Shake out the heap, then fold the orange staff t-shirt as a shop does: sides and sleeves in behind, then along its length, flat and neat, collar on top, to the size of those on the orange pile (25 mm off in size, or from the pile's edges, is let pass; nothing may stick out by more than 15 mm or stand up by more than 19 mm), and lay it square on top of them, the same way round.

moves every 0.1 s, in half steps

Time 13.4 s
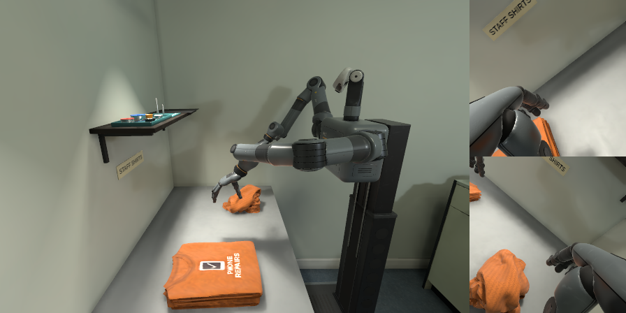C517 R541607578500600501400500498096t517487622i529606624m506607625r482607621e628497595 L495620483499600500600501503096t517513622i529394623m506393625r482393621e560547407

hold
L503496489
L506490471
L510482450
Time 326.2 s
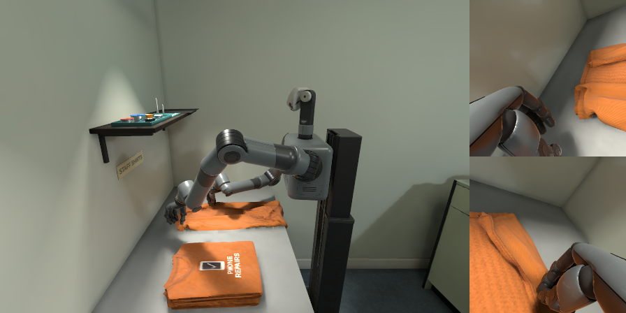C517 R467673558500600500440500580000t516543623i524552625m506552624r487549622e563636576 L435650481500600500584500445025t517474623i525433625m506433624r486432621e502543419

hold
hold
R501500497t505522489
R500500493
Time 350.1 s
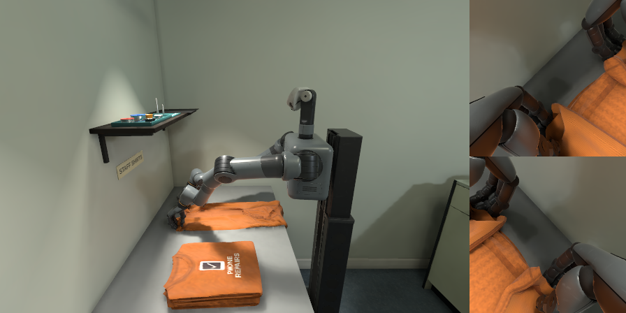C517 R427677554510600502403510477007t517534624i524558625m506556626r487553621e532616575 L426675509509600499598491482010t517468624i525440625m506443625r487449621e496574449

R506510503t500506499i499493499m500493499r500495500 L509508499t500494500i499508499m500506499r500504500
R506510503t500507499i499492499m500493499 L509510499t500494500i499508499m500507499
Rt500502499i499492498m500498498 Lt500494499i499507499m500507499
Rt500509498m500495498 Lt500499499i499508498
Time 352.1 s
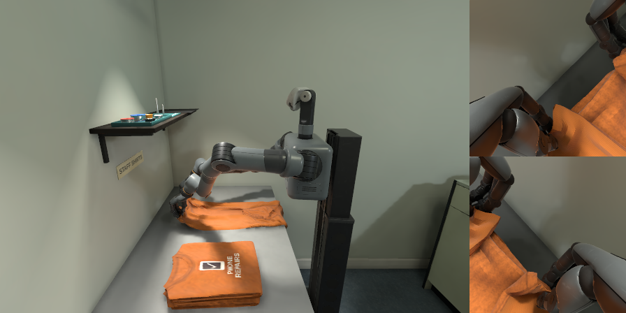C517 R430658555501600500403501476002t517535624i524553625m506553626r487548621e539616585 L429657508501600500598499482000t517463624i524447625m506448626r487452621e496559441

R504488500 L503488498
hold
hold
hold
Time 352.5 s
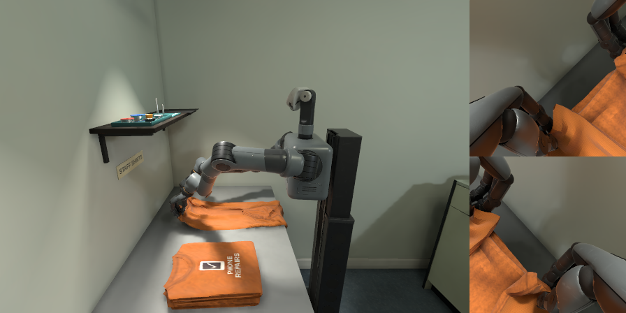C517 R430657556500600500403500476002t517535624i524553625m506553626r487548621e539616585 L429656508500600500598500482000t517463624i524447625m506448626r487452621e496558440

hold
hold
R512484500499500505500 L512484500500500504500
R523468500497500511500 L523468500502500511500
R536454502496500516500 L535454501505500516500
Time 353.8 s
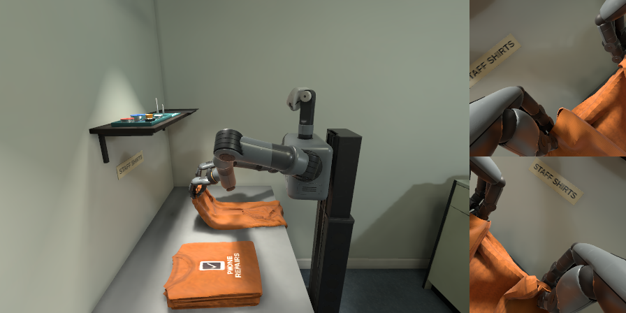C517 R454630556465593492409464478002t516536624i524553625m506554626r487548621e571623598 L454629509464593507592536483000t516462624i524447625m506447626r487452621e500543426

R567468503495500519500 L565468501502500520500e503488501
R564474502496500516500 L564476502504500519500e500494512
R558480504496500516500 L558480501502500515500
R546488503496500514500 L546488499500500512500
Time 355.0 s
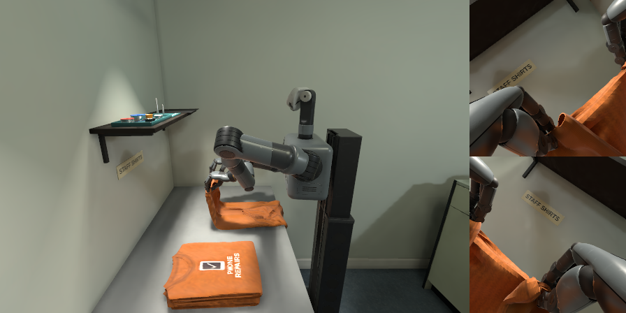C517 R472623557449585488417448480002t516536624i524553625m506554627r487548621e595626597 L472621509449585510584552485000t516462624i524447625m506447626r487452621e500542428

hold
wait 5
R500500500 L498500501
R498500501 B499500500
R496500500 L496500500 B498500500
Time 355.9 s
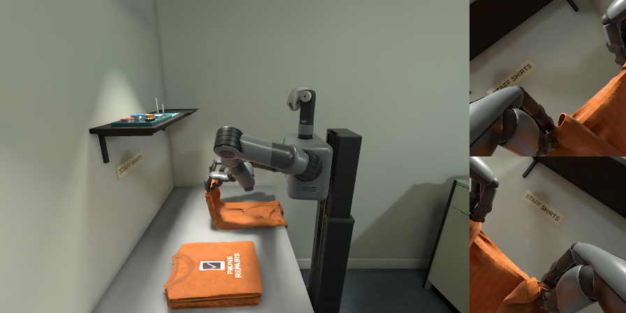C517 R472623557449585488417448480002t516536624i524553625m506554627r487548621e595626597 L471621510449585510584552485000t516462624i524447625m506447626r487452621e500542428

R496500500 L496500500 B497500500
R496500500 L493500500 B496500500
R491498501 L491500501 B495500500
R489498502 L489498502 B495500500
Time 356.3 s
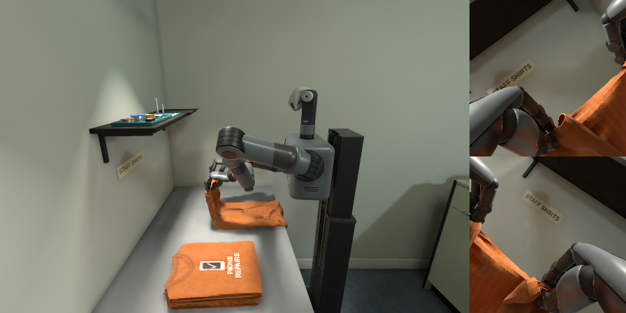C517 R472623557449585488417448480002t516536624i524553625m506554627r487548621e595626597 L471621509449585510584552485000t516462624i524447625m506447626r487452621e502543428

R489500502 L489498502e502494503 B494500500
R487500501 L487500501 B493500500
R485498502 L485500502 B492500500
R483498503 L483500503 B491500500
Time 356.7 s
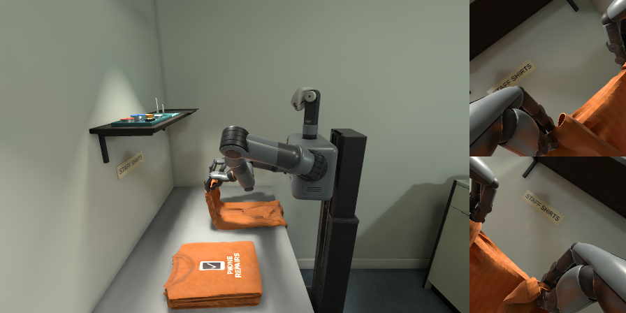C517 R472623557449585488417448480002t516536624i524553625m506554627r487548621e595626597 L471621510449585509584552485000t516462624i524447625m506447626r487452621e505542428

R482500501 L482500501 B490500500
R480500502 L480500502 B490500500
R479498503 L480498502 B489500500
R476498502 L476498502 B488500500
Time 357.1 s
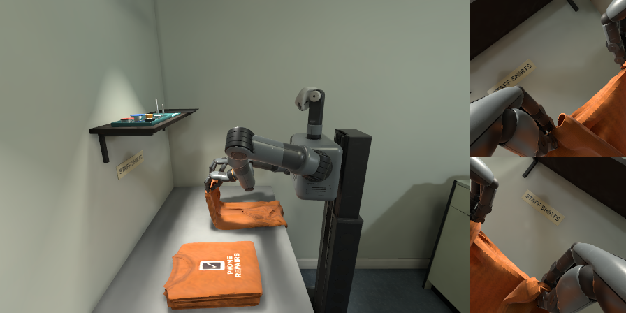C517 R472623557449585488417448480002t516536624i524553625m506554627r487548621e595626597 L471621510449585509584552484000t516462624i524447625m506447626r487452621e510543427

R476500502 L476500502501500502500e500498504 B488500500
R478500501 L476498502 B487500500
R474498503 L474500503 B486500500
R474498503 L474500503 B486500500
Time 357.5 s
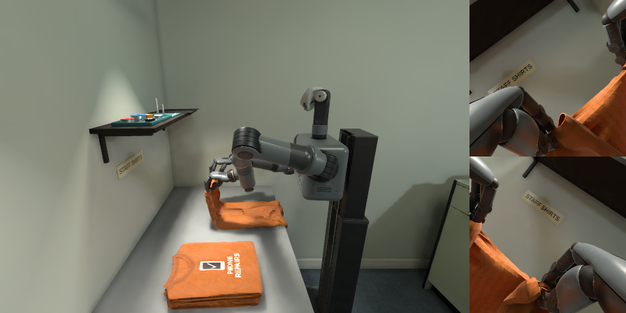C517 R472623557449585488417448480002t516536624i524553625m506554627r487548621e595626596 L471622509448585510584553485000t516462624i524447625m506447626r487452621e515543426

R471498503 L472500504 B486500500
R470500504 L470498504 B485500500
R470500504 L470498504e500498504 B485500500
R471498503 L471500503e500498507 B484500500
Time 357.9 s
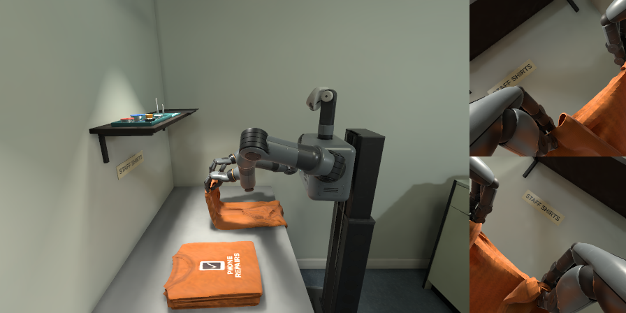C517 R472623556449585488417448480002t516536624i524553625m506554627r487548621e596625595 L471621510448585510584553485000t516462624i524447625m506447626r487452621e521543426

R470498504 L470498504 B484500500
R470500504 L469498502 B483500500
R468500505 L467500503 B483500500
R467498503 L467500503 B483500500
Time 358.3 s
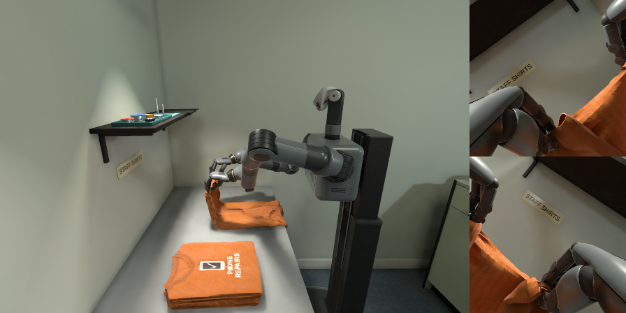C517 R472623557449585488417448480002t516536624i524553625m506554627r487548621e597624593 L471621509448585510584553485000t516462624i524447625m506447626r487452621e528544426

R467498503 L468500505e498502508 B483500500
R468500505 L468500505 B483500500
R468498505 L468498505 B483500500
R467498503 L467498503 B483500500
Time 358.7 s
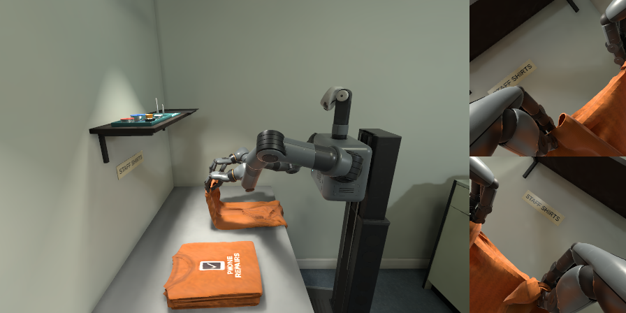C517 R472623556449585488417448480002t516536624i524553625m506554627r487548621e598622591 L472621510448585509584553485000t516462624i524447625m506447626r487452621e535546426

R465500504 L465500504 B483500500
R467500503 L465500504e497504511 B483500500
R467498503 L468500505 B483500500
R468498505 L468498505 B483500500
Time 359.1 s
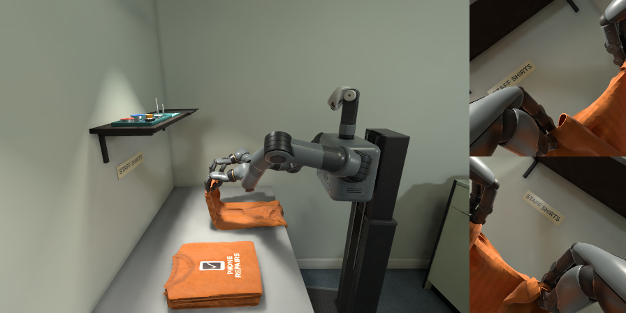C517 R472623556449585488417448480002t516536624i524553625m506554627r487548621e599620589 L471621510448585510584553485000t516462624i524447625m506447626r487452621e542547427

R468498505 L467498503 B483500500
R468498505 L469500502 B483500500
R470498504 L470500504 B484500500
R471500503 L470498504e498506513 B484500500
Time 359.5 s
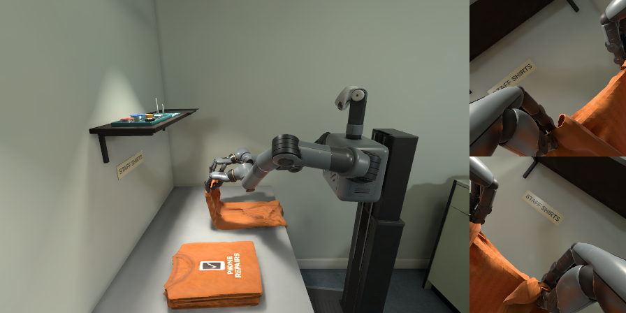C517 R472623556449585488417448480002t516536624i524553625m506554627r487548621e600618587 L472621509448585510584553485000t516462624i524447625m506447626r487452621e548550428

R471500503 L470498504e499502514 B485500500
R470498504 L472498504 B485500500
R471498503 L472498504 B485500500
R473500502 L473500502 B486500500
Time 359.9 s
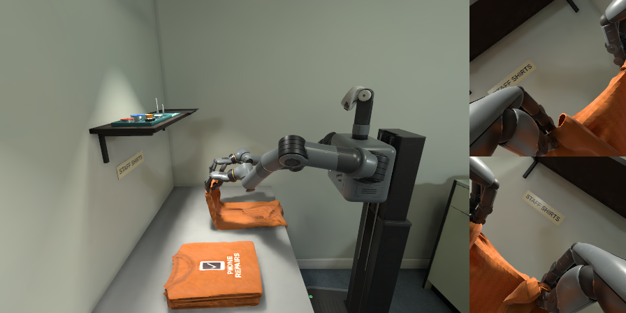C517 R472623556449585488417448480002t516536624i524553625m506554627r487548621e602616584 L472621509448585509584553485000t516462624i524447625m506447626r487452621e554551430

R476498502 L476500502 B487500500
R474500503 L474500503 B487500500
R476500502 L476500502 B488500500
R479498503 L479498503 B489500500
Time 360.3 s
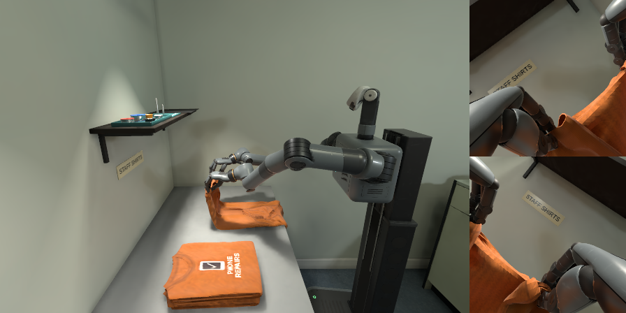C517 R472623556449585488417447480002t516536624i524553625m506554627r487548621e603613581 L472621509448585509584553485000t516462624i524447625m506447626r487452621e559553431

R479498503 L479500503 B489500501
R480498502 L480500502e500504512 B490500501
R483500503 L482500501 B491500500
R483500503 L483498503 B491500500
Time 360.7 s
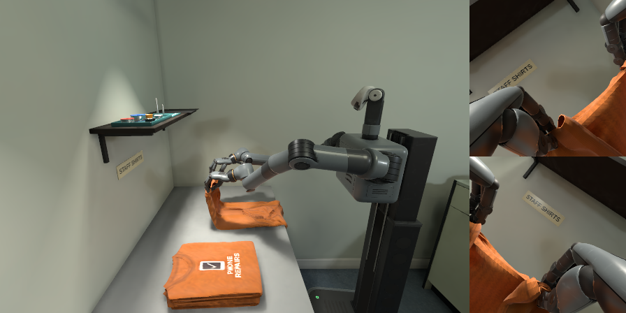C517 R472623556449585488417447480002t516536624i524553625m506554627r487548621e603611579 L472622509448585509584553485000t516462624i524447625m506447626r487452621e563555433

R485500502 L485500502 B492500500
R487498501 L487498501 B493500500
R488498500 L488498500 B494500500
R491500501 L491500501 B494500500
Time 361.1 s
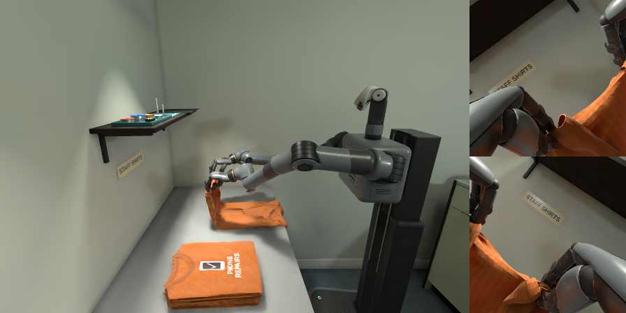C517 R472623556449585488417448480002t516536624i524553625m506554627r487548621e604609577 L472621509448585509584553485000t516462624i524447625m506447626r487452621e566557434

R492500502 L492500502 B495500500
R494498501 L495500503 B496500500
R496498500 L496500500
L496500498 B498500500
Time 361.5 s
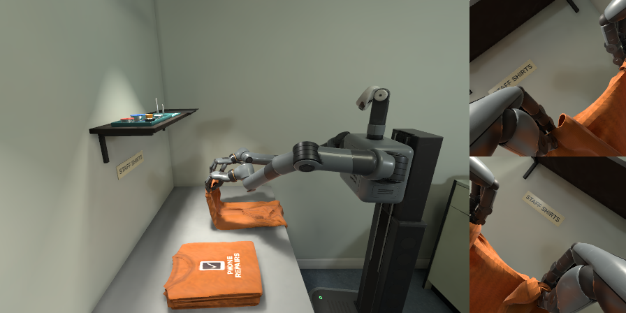C517 R473623556449585488417447480002t516536624i524553625m506554627r487548621e604608576 L472621509448585509584553485000t516462624i524447625m506447626r487452621e568558435

R497502499 L497500499
hold
R500498500
hold
hold
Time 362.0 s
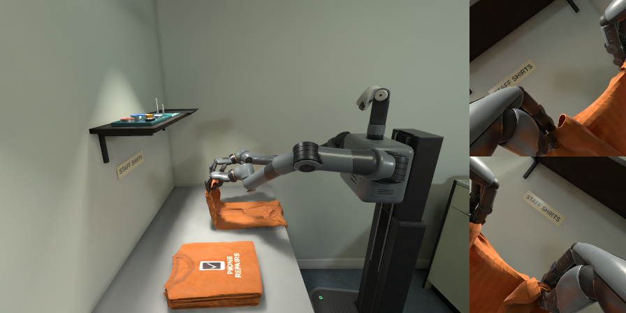C517 R473623556449585488417447480002t516536624i524553625m506554627r487548621e604608576 L472621509448585509584553485000t516462624i524447625m506447626r487452621e568558435

hold
hold
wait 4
R517494502499500503500 L517494502501500502500
R539488503499500505500 L538490501501500506500
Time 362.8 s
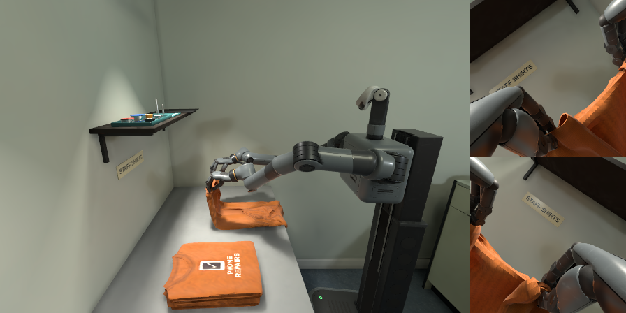C517 R475623556448584488418447480002t516536624i524553625m506554627r487548621e606609577 L474621509447584510583554485000t516462624i524447625m506447626r487452621e568557434

R559486505498500508500 L557486502501500509500
R570484506497500511500 L569486504502500511500e505474476
R574488508497500511500 L573488506502500511500e506472483
R573494506497500511500 L573494506501500509500e504482484
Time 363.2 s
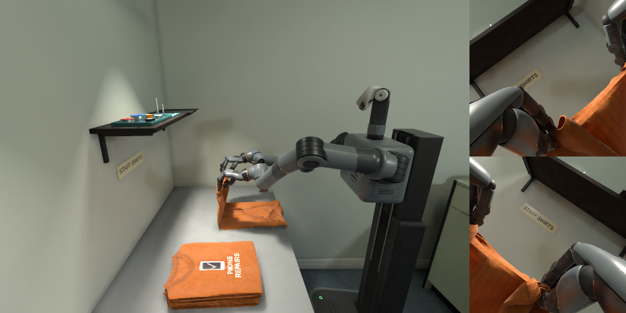C517 R490619558442580486422440482001t516536624i524553625m506554627r487548621e619617583 L489618510441580511579560486000t516461624i524447625m506448626r487452621e569552429

R573502506498500508500 L572502505501500506500e503488489
R575506505 L574506504500500504500e503488494
R575510505499498503500 L574510504500500504500e501498497
R573516506499498503500 L575516505e500502500
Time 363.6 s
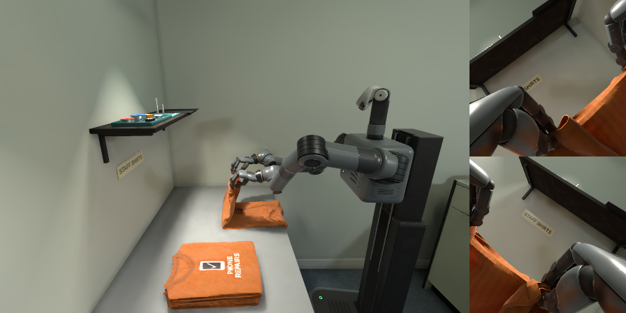C517 R506621559439578485425437482001t516536624i524553625m506554627r487548621e635623587 L505619511438577512576563486000t516461624i524447625m506448626r487452621e570550427

R570518506499500503500 L570518506501500502500e499504505
R570522506 L570522506e498506508
R568526505 L568526505e497510511
R566532506499500498500 L567532503499500498500e496516514
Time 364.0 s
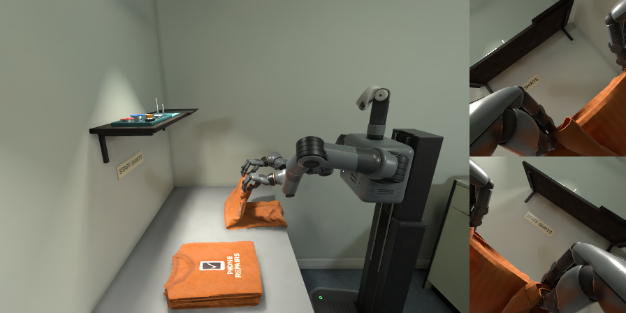C517 R521626560438577486425436482001t516536624i524553625m506554627r487548621e651626588 L520624512437577512576564486000t516461624i524447625m506448626r487452621e569552428

R563538505500500496500 L565536504498500497500e496520516
R560542504 L560542504498500497500e496524521
R558548504502498496500 L558548504498500497500e496530525
R552548502501500495500 L553548504500500496500
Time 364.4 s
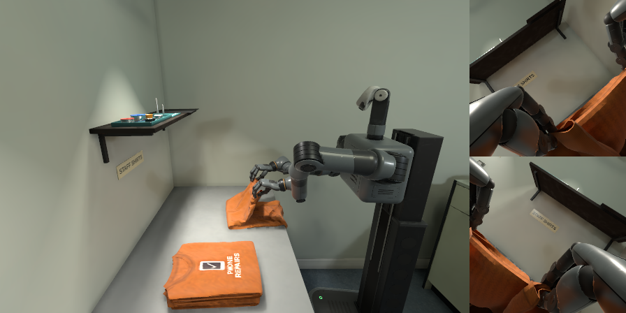C517 R534635561440579486423438481001t516536624i524553625m506554627r487548621e666626588 L533634513439579511577562486000t516461624i524447625m506448626r487452621e568557433

R548550502500500493500 L549550504499500494500
R545554502500500493500 L546554503498500492500
R539554503501500495500 L539552503499500494500e500532523
R532550503501500495500 L533548502499500494500
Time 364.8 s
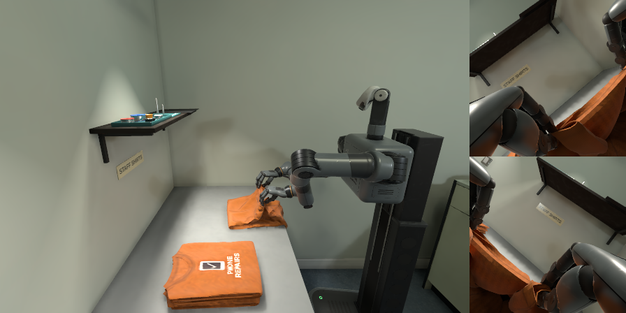C517 R544647561444582487421442481001t516536624i524553625m506554627r487548621e676626585 L543645514443582511580558485000t516461624i524447625m506448626r487452621e568565437

R524542502501500495500 L524540502
R516530500 L516530500500500496500
R507516500 L509516499
R502504499
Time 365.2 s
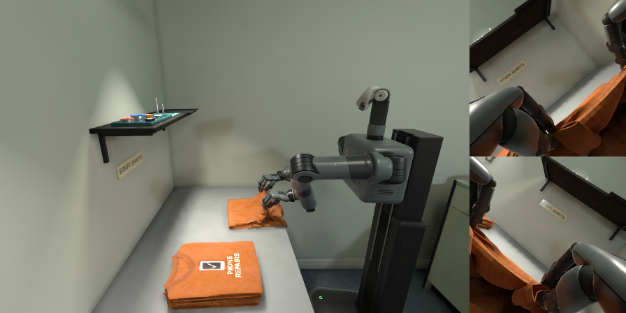C517 R547652561445583487420444481001t516536624i524553625m506554627r487548621e680626584 L546651514445583511582556485000t516461624i524447625m506448626r487452621e568570439

hold
hold
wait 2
R507506500499500498500 L506506499
R513514502501500497500 L512514500
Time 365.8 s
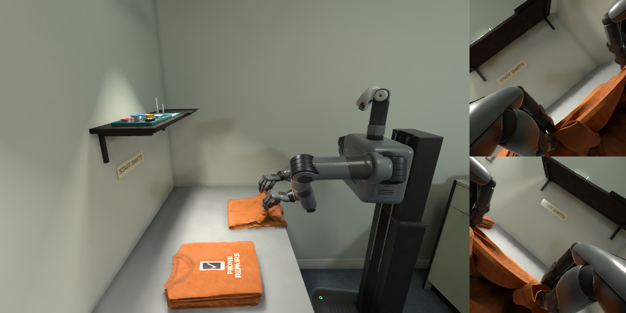C517 R548653561446583487419444481001t516536624i524553625m506554626r487548621e680626584 L547652514445583511582556485000t516461624i524447625m506448626r487452621e568570439

R519522501501500497500 L519524501499500498500
R523528500501500497500 L523528500e504518519
R524532502501498497500 L523530500498498497500
R524532502501498497500 L524532502
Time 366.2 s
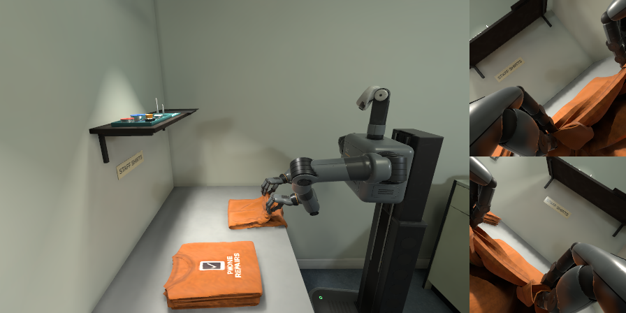C517 R553660562448584487418446480001t516536624i524553625m506554626r487548621e684624584 L552658514447584509583554485000t516461624i524447625m506448626r487452621e569574442

R522534501500500496500 L523532503500500496500
R521532500501500495500 L522532501e504534500
R518530499501500495500 L518530499500500496500e506544490
R516528500 L518528499e505534493
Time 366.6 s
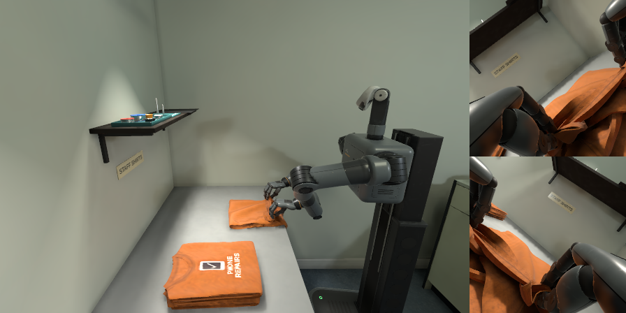C517 R557666562451586488416449480001t516536624i524553625m506554626r487548621e687624583 L556665514449586509584551485000t516461624i524447625m506448626r487452621e570582442

R512522500501500497500 L512520500499500498500e504520500
R510516501 L510514501499500498500
L504508500
R502502499
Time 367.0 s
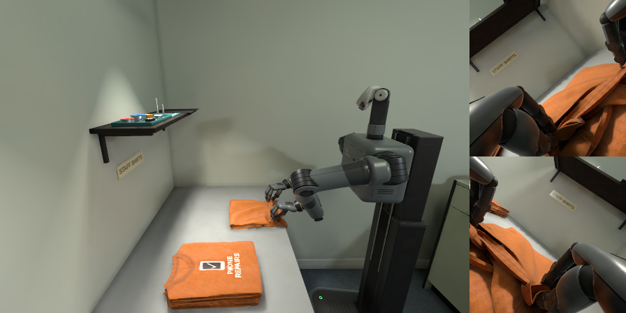C517 R559669562451587488416450479001t516536624i524553625m506554626r487548621e688623582 L558668515450586509585551484000t516461624i524447625m506448626r487452621e571586442

hold
hold
hold
R502498499501500495500 L501500502499500494500
R503498501503500489500 L503498501499500487500
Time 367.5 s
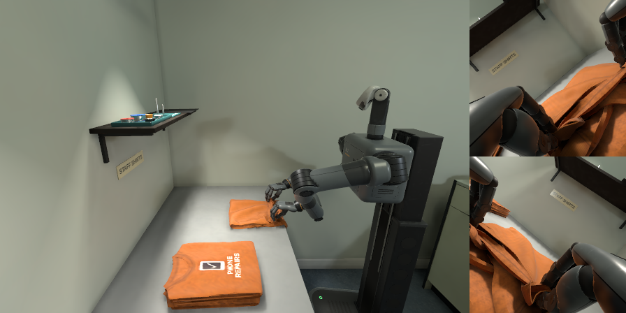C517 R559669562453587488415451479001t516536624i524553625m506554626r487548621e688623582 L558668515452587508586549484000t516461624i524447625m506448626r487452621e570586442

R503498501504500484500 L504496500499500482500
R503500498506500478500 L504498500497502479500
R503498498507500475500 L503498501495502475500e494478485
R503498498507500475500 L503498501495500475500
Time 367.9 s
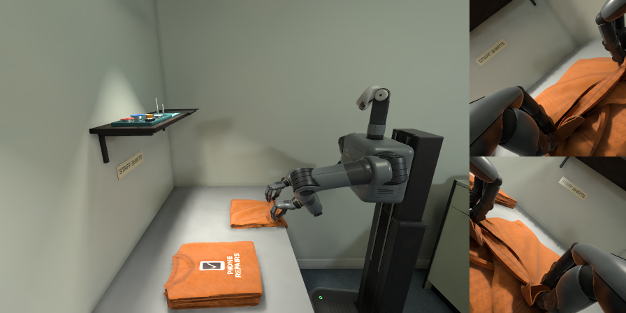C517 R560669562466594492409465478001t516536624i524553625m506554626r487548621e684622586 L559668515466594506592535483000t516461624i524447625m506448626r487452621e569582438

R503500498505500476500 L504498502495500475500
R502500499505500476500 L503500501496500477500
R502500499506500478500 L502500499497500479500
R502500499505500481500 L502500499497500479500e498484492
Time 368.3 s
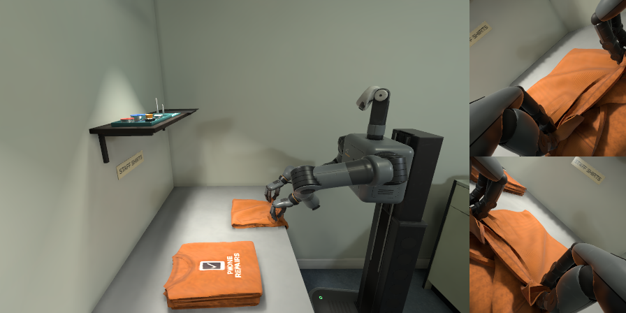C517 R561669562483598496404483477001t516535624i524553625m506553626r487548621e678619591 L560668515483598503597518482000t516461624i524447625m506448626r487453621e568579434

R502502499504500484500 L501500502497500483500
R500500500503500489500 L501500502498500489500
R500500500501500495500
hold
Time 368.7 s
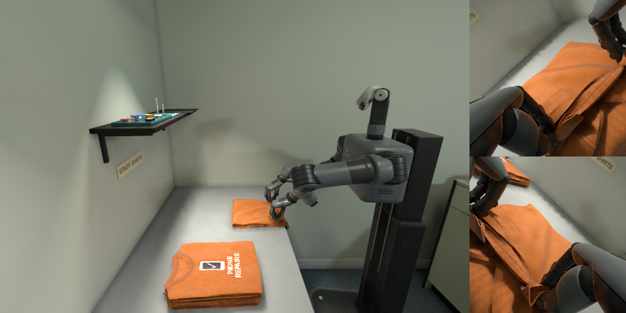C517 R561670562492600498403491477001t516535624i524553625m506553626r487548621e674618593 L561668515492600502598509482000t516461624i524447625m506448625r487453621e568577433

hold
hold
Rt503524491i499488495m500493496r500503500 Lt503479491i499512495m500506496r500496500
Rt501507496i500505500m500505498r499514501 Lt501496497i500498498m500494498r499486501
Rt501492499i501514499m500510499r498517501 Lt501511500i501485501m500487500r498482501
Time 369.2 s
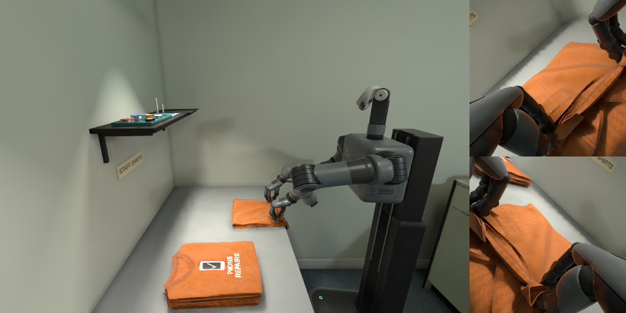C517 R561670562492600498403491477003t517536623i524556625m506557625r487556622e674618593 L561668515491600502598509482000t516460623i524445625m506445624r487445621e568577433

Rt500488499i501515499m500514499r499516500 Lt501516501i501485500m500489500r498483500
Rt500486501i501514499m500514500 Lt500517501i501486500m500487500
Rt500493501i501506500m500507500r499505499 Lt500508500i501494499m500493499
Rr500503499 Li500499500m500496500r500498500
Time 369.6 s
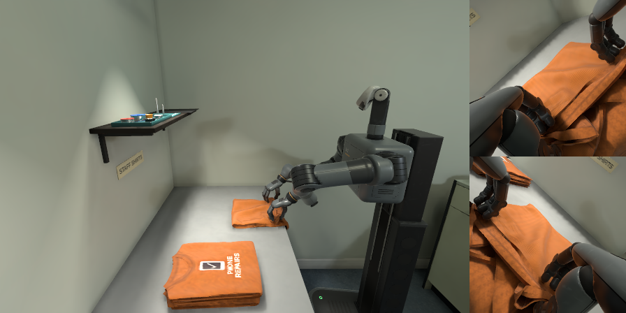C517 R561670562492600498403492477030t517523624i526570624m506570625r486568621e674618593 L561668515491600502598509482029t517476623i526430625m506431624r486432621e568577433

Rt500501500m500499500
Ri500499500 Li500501500
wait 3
R502500499501500495500 L502500499499500494500
R503502498502500487500 L504500500497500488500
